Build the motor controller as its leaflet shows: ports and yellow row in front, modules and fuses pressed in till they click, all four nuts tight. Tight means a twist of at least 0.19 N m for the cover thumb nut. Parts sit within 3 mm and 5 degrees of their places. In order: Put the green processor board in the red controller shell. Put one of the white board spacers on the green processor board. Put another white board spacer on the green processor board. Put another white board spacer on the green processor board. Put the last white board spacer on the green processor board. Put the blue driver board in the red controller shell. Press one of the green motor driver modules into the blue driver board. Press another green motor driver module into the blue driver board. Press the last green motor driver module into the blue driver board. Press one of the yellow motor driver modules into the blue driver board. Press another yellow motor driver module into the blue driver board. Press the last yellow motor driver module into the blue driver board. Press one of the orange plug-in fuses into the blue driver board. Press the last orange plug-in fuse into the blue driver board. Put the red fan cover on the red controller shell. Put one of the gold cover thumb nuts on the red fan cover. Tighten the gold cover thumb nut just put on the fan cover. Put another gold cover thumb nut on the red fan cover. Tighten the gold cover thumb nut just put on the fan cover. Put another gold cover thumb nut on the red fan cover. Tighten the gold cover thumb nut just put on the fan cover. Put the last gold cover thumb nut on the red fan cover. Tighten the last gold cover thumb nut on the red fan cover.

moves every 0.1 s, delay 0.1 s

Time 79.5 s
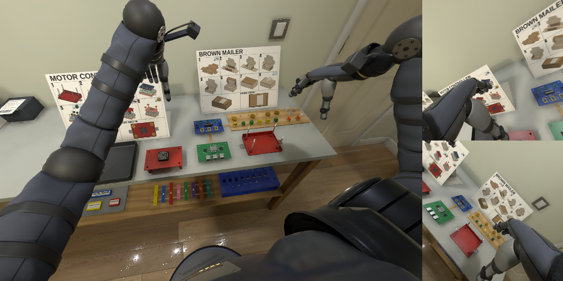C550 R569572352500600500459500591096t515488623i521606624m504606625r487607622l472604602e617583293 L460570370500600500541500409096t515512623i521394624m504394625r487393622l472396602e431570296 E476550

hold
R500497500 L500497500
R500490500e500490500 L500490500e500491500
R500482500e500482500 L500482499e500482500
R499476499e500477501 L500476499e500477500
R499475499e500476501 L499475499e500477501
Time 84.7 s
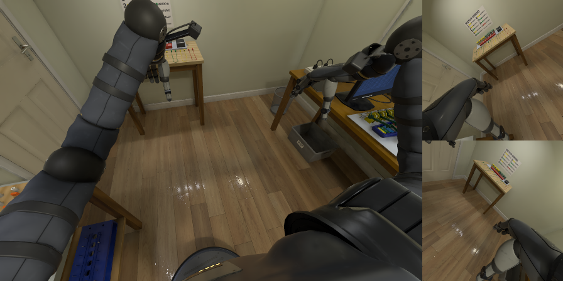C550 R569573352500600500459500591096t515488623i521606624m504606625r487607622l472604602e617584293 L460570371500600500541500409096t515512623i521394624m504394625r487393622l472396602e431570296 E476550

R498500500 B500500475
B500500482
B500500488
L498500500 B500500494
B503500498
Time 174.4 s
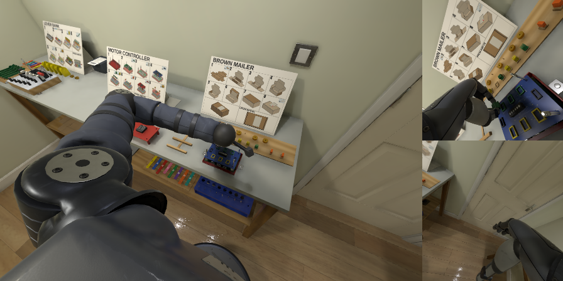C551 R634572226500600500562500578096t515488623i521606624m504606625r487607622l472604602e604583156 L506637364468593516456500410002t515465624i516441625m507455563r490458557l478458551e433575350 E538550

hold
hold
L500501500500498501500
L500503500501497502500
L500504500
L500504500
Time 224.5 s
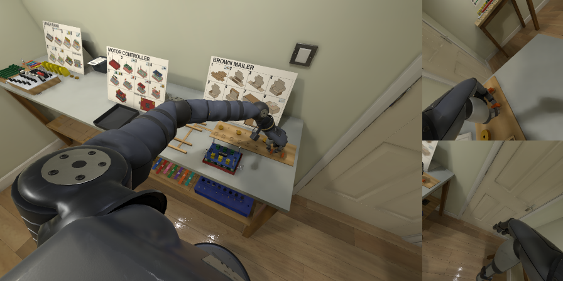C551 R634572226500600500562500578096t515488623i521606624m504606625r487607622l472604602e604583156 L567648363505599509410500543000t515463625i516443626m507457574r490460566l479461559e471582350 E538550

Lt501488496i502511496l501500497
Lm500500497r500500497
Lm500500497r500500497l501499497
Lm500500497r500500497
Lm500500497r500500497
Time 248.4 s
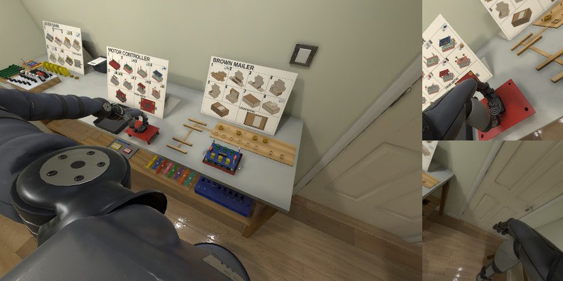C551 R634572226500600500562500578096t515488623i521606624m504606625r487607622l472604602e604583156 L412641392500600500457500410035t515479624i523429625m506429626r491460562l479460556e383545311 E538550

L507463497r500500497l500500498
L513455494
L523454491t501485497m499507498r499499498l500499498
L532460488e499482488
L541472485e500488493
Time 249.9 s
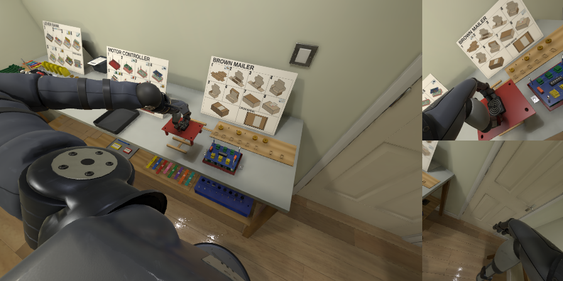C551 R634572226500600500562500578096t515488623i521606624m504606625r487607622l472604602e604583156 L472614370500600500457500410035t515479624i523429626m506429626r490458556l478458551e387543318 E538550

L551500480
L551499481
L551500481e543530538
L550500481
L545500482
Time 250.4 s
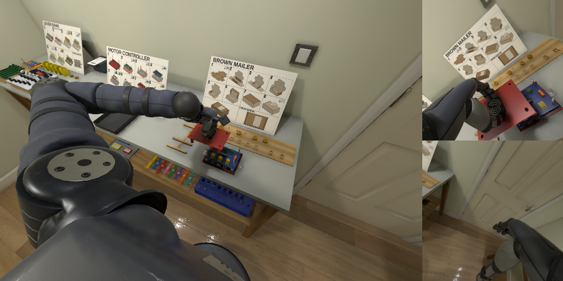C551 R634572226500600500562500578096t515488623i521606624m504606625r487607622l472604602e604583156 L499614359500600500457500410035t515479624i523429626m506429626r490458556l478458551e404559338 E538550

L532506487
L518510492
L506508497
L501503499t500485497r500499499
hold
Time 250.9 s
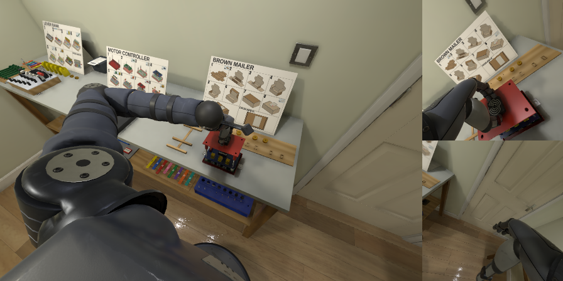C551 R634572226500600500562500578096t515488623i521606624m504606625r487607622l472604602e604583156 L511617355500600500457500410035t515479624i523429626m506429626r490458556l478458551e420568347 E538550

hold
L499501500500501499500
L499502500500501498500
L499506500
L499509500
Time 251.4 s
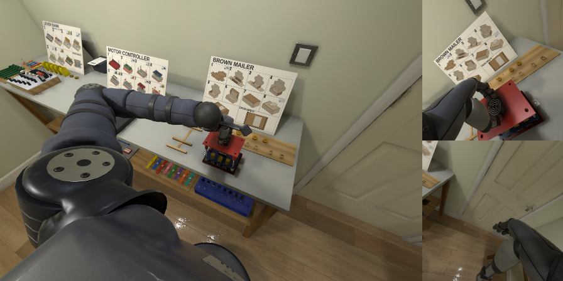C551 R634572226500600500562500578096t515488623i521606624m504606625r487607622l472604602e604583156 L511618355501600500456501410035t515479624i523429626m506429626r490457555l478458551e419568346 E538550

L499511500
L500510500
L500507500
L500505500
L500504500
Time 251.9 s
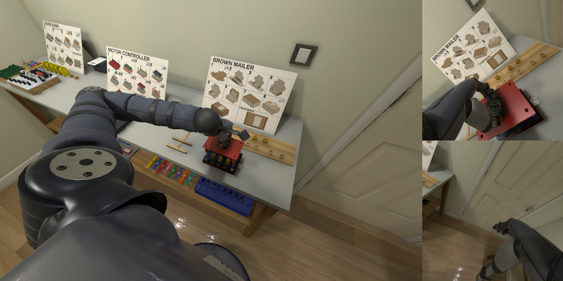C551 R634572226500600500562500578096t515488623i521606624m504606625r487607622l472604602e604583156 L511623355502600500456501410035t515479624i523429626m506429626r490457555l478458551e419570345 E538550

L500503500
hold
hold
hold
L500506500
L500513500
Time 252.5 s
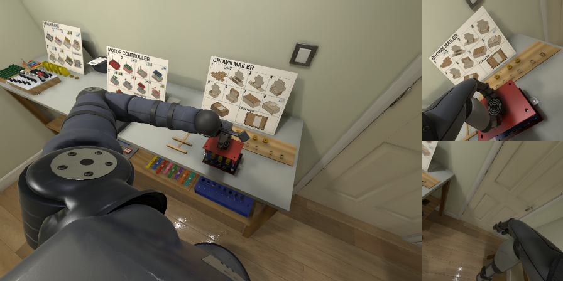C551 R634572226500600500562500578096t515488623i521606624m504606625r487607622l472604602e604583156 L511624355502600500456501410035t515479624i523429626m506429626r490457555l478458551e419570345 E538550

L500516499
L500514500500499500500
L500511500
L500509500
hold
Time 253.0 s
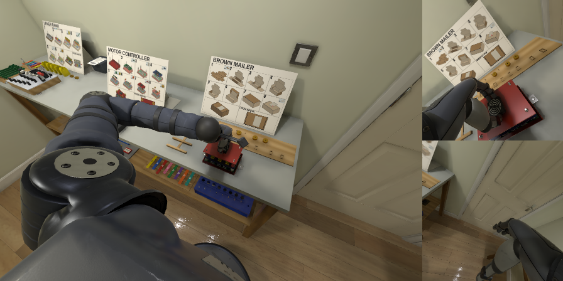C551 R634572226500600500562500578096t515488623i521606624m504606625r487607622l472604602e604583156 L511631355502600500457501410035t515479624i523429626m506429626r490457555l478458551e419573345 E538550

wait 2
L500500500t501488498i499505499m500505498
Lt500496500i500502500m500502500
Lt500501500i500499500m500499500
Lt500502500i500498500m500498500
Lt500503500i500497500m500497500
Lt500504500i500496500m500496500
Lt500506500i500493500m500493500r500502504l500502503
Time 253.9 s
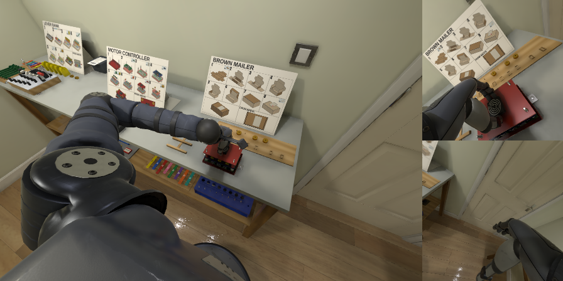C551 R634572226500600500562500578096t515488623i521606624m504606625r487607622l472604602e604583156 L511632355502600500457501410041t515482625i523426626m506426626r490457555l478458551e419574345 E538550

Lt500503500i500495500r500501503l501503505
Lm500497500r500502507l500501503
Lr500501504l501501505
hold
Lr500500502l501501504
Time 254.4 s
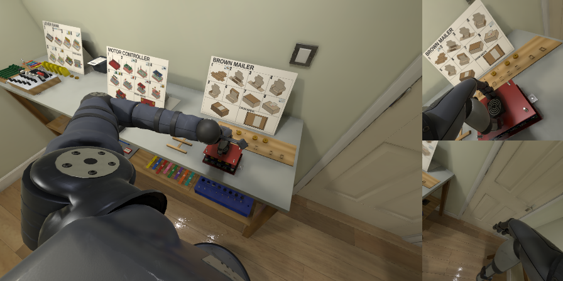C551 R634572226500600500562500578096t515488623i521606624m504606625r487607622l472604602e604583156 L511632355502600500457501410050t515486625i523421626m506421626r490460562l478460556e419574345 E538550

Lr500500502l500500502
hold
L499499500r500500502l500500501
L499494500r500500502
L500489500
L500487500
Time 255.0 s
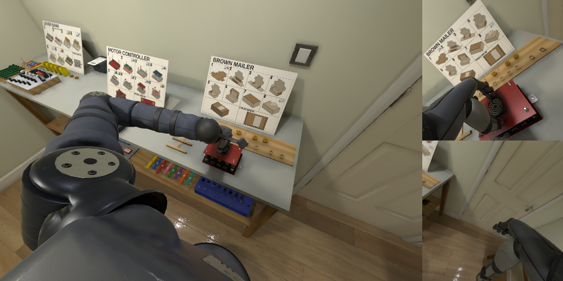C551 R634572226500600500562500578096t515488623i521606624m504606625r487607622l472604602e604583156 L511631355502600500457501410050t515486625i523421626m506421626r490460565l479461560e419573345 E538550

L500489500
L500493500e500494502
hold
hold
hold
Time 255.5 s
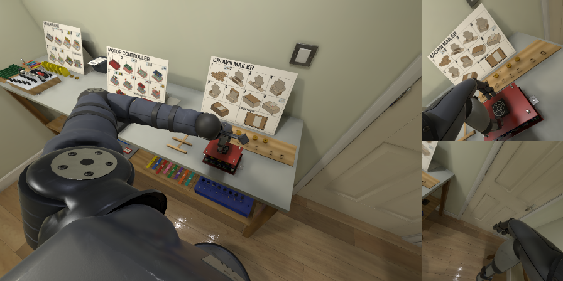C551 R634572226500600500562500578096t515488623i521606624m504606625r487607622l472604602e604583156 L511627355502600500457501410050t515486625i523421626m506421626r490460566l479461560e419571345 E538550

L503494506500501500500t500495500i500505500m500505500
L508489514500503500500m500506500
L516491527500505500500t500495500i500506500m500506500
L523498537500507501500t500495500i500506500m500506500
L526500544500509501500t500495500
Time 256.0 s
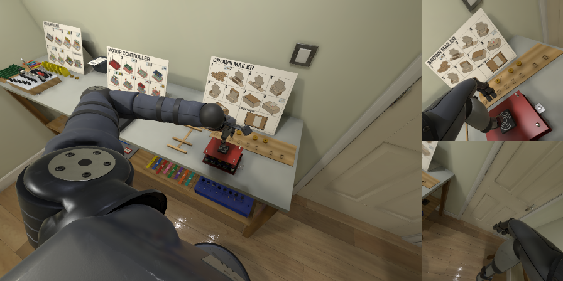C551 R634572226500600500562500578096t515488623i521606624m504606625r487607622l472604602e604583156 L516624363501600500452501412039t515481625i523427626m506427626r490460566l479461560e421570347 E538550

L527501546500509500500
L526503545500509500500t501496499i500503499m500503499e523500509
L524507541500508500500t500499500i500500499m500500499
L520515535501507500500
L516524527501506500500
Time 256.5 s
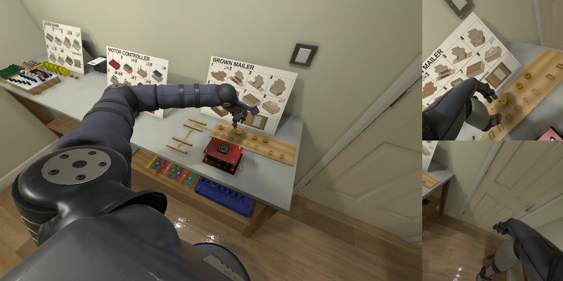C551 R634572226500600500562500578096t515488623i521606624m504606625r487607622l472604602e604583156 L529626386500600499439499421030t515476624i523431625m506431625r490460566l479461560e433571351 E538550

L510530518
L506530510501502499500
L502527504
L500522501
L500513500500500500500
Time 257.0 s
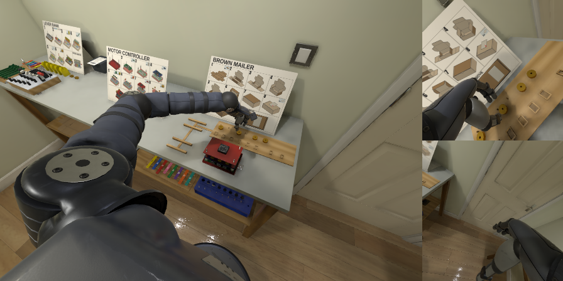C551 R634572226500600500562500578096t515488623i521606624m504606625r487607622l472604602e604583156 L533640393500600500435500424031t515477625i523430625m506430625r490460566l479461560e441577351 E538550

L500505500
hold
hold
L500507499
L500514499
L500517500
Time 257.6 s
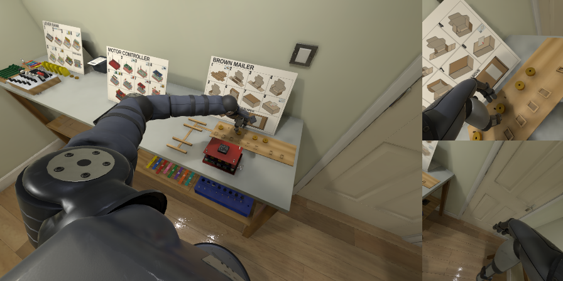C551 R634572226500600500562500578096t515488623i521606624m504606625r487607622l472604602e604583156 L533643393500600500435500424031t515477625i523430625m506430625r490460566l479461560e441579351 E538550

L500514500
L500508500
L500503500
hold
hold
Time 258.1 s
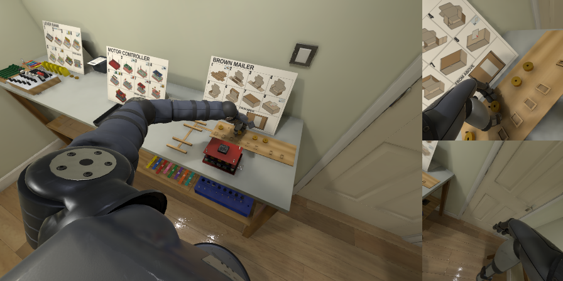C551 R634572226500600500562500578096t515488623i521606624m504606625r487607622l472604602e604583156 L533649393500600500435500424031t515477625i523430625m506430625r490460566l479461560e443582350 E538550

Lt500495500i500502501m500503501
Lt500494500i500503501m500504501
Li500504500m500504500
Lt500495500i500506500m500506500
Lt500495500i500506500m500506500
Lt500500499i500505500m501503500
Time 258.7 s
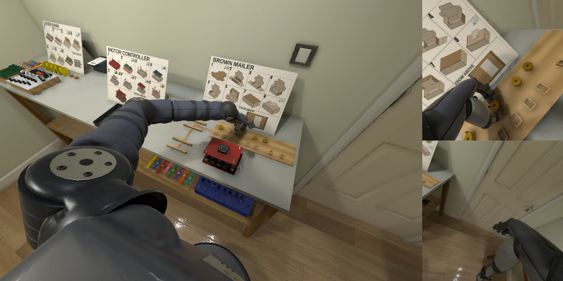C551 R634572226500600500562500578096t515488623i521606624m504606625r487607622l472604602e604583156 L533649393500600500435500424022t515471625i523434625m506435626r490460566l479461560e443582350 E538550

Lt500495498i500501499m500501498
Lt501489496i499503498m500503497r500500498l500500498
Lt502483495i499504498m500505497r500500497l501500497
Li499506498m500507498
Lt501486497i499507498r500500497l501499497
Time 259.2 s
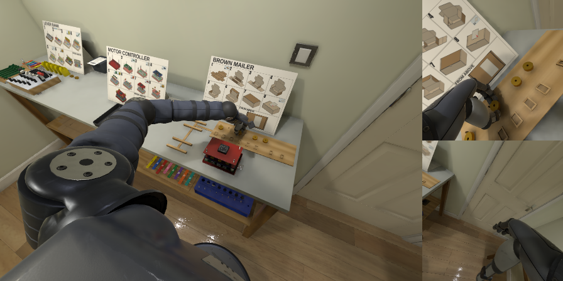C551 R634572226500600500562500578096t515488623i521606624m504606625r487607622l472604602e604583156 L533649393500600500435500424018t515469624i524435625m506436625r490460564l479461558e443582350 E538550

Lt501487497r500500497
Ll500500498
Lr500500497l500500498
hold
L500498500t500491497i499505498m500504498r499500497l500499498e501495502
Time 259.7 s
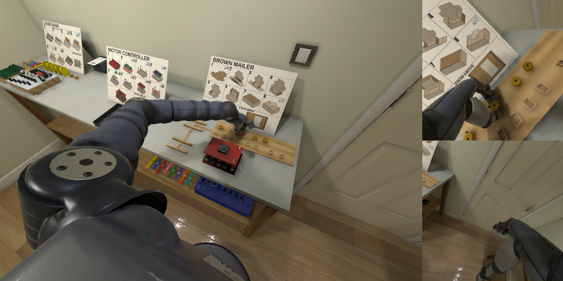C551 R634572226500600500562500578096t515488623i521606624m504606625r487607622l472604602e604583156 L533649393500600500435500424018t515469624i524435625m506436625r491460560l479460554e443582350 E538550

L499488499r499499498l500499498
L498475499500498500500i499505499
L495462496500494500500r500499499l500499498
L490454492500489500500
L481455486500480500500t501490498r500499499
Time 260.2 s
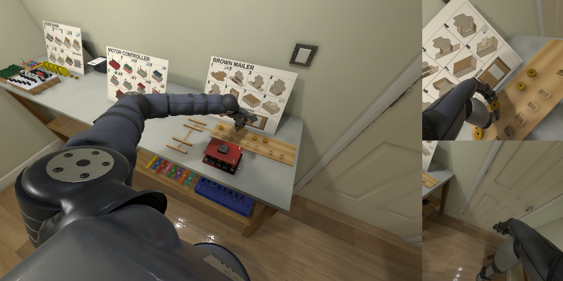C551 R634572226500600500562500578096t515488623i521606624m504606625r487607622l472604602e604583156 L532637391500600500440500420018t515469624i523435625m506436625r490459557l478459551e440577351 E538550

L473463480500471500500t501489497i499507498m499506498
L468476476500465500500t501488497r500499499
L467488474500462500500t501487496i499508498m500507498r500498499e494498499
L466497474500462500500m500506498
L466500475500462501500
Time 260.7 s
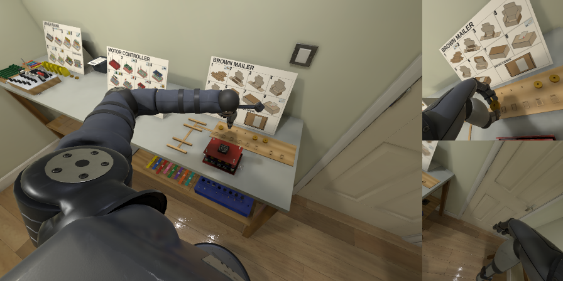C551 R634572226500600500562500578096t515488623i521606624m504606625r487607622l472604602e604583156 L517623380501600501492501400018t515469624i523436625m506437625r490457556l478458551e433573351 E538550

L467501475500463501500
L470501476500466501500
L478506482500475501500
L487511490500485501500
L494509496500493501500
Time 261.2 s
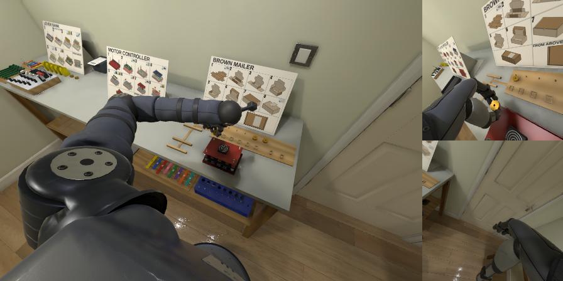C551 R634572226500600500562500578096t515488623i521606624m504606625r487607622l472604602e604583156 L502625369501600502547502412018t515469624i523436625m506437625r490457556l478458551e433578349 E538550

hold
L500501499
hold
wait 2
L500501501500500499500
L499502501500500498500
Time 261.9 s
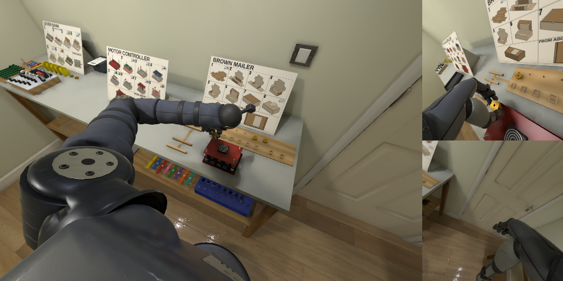C551 R634572226500600500562500578096t515488623i521606624m504606625r487607622l472604602e604583156 L501627368500600502550502413018t515469624i523436625m506437625r490457556l478458551e434579349 E538550

L499502500
hold
hold
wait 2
L499501500
L499502500
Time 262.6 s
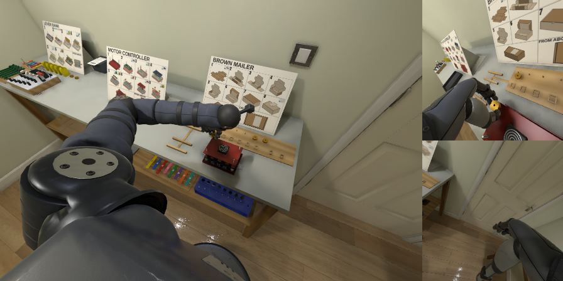C551 R634572226500600500562500578096t515488623i521606624m504606625r487607622l472604602e604583156 L501627368501600502550501413018t515469624i523436625m506437625r490457556l478458551e433579349 E538550

L500503500
L500503500
L500503500
L500502500
hold
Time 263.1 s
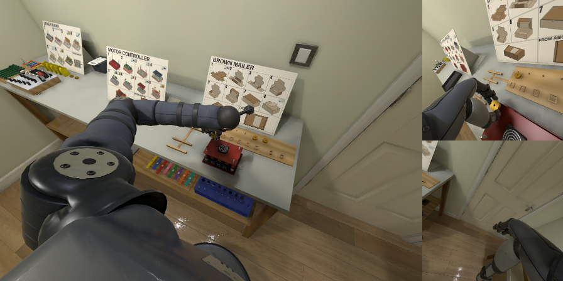C551 R634572226500600500562500578096t515488623i521606624m504606625r487607622l472604602e604583156 L501629369501600502550501413018t515469624i523436625m506437625r490457556l478458551e433580348 E538550

hold
L500502500t501483495i499510497m500508497e500497501
L500504500t502472489i498516495m500513494r500501501l500500501
L499505500501500499500t504464483i497520492m499517491
L500504500
L500503500500500500500t504465484m499517492r499500499
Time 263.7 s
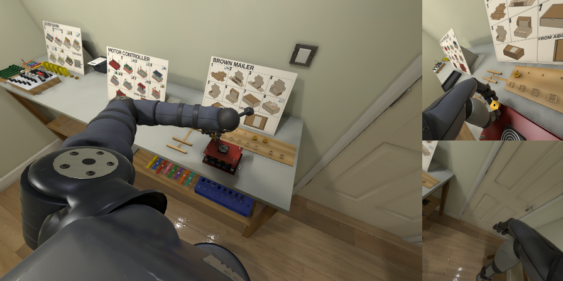C551 R634572226500600500562500578096t515488623i521606624m504606625r487607622l472604602e604583156 L501631368502600503550501413016t515468624i524436625m506437625r490457556l478458551e432579348 E538550

L500502500500501500500t504466485m501515494l500500499
L500500500500508500500t504467485i498519493r500499499
L500500500500517500500t504468486i498518493m501513494
L500500500500532500500t503471488i498516494m500513494
L499500500500545500500t503473490i498515495m499512495
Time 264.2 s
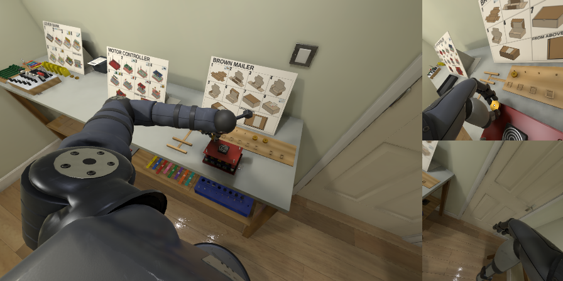C551 R634572226500600500562500578096t515488623i521606624m504606625r487607622l472604602e604583156 L501631369502600503539502408016t514468624i524437625m506438625r490457556l478458551e429578348 E538550

L499500500500552500500t503475490i498514495m499511495
L499500500500553500500t503476491i498513496m500510496
L500500500500551499500t503477492
L500500500499549499500t503476491e475474487
L500500500499543499500t502477491
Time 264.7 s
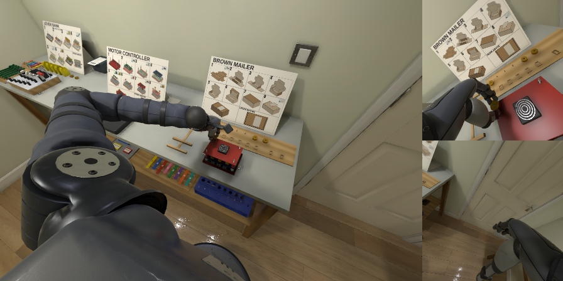C551 R634572226500600500562500578096t515488623i521606624m504606625r487607622l472604602e604583156 L501631369503600500453501412016t515468624i524436625m506438625r490457556l478458551e409566340 E538550

L500500500500536499500
L500500500500533499500i498514495
L500500500500532500500t503476491m499512495
L500500500500531500500t503475491i498515495
L500500500500531500500t503474490
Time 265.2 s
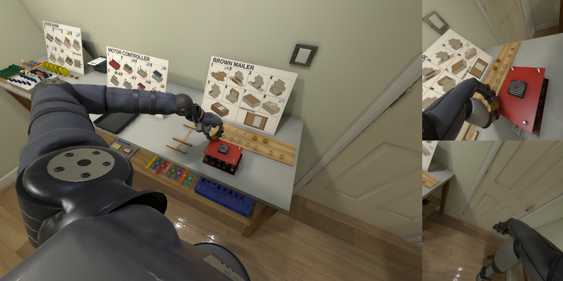C551 R634572226500600500562500578096t515488623i521606624m504606625r487607622l472604602e604583156 L501631369502600498408501462016t515468624i524436625m506437625r490457556l478458551e404560338 E538550

L500500500500532500500
L500500500500537500500
L501500500500542500500
L501500500500547500500t503475491m500511495
L501500500500551500500e539512520
